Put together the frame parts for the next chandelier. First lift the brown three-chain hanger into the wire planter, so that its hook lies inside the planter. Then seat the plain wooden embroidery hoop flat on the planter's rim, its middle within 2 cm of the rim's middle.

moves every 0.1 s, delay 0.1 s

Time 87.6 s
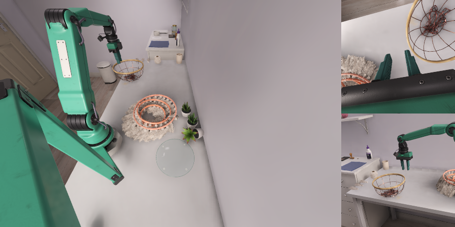C548 R408589457500600500499500600030

hold
hold
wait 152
done
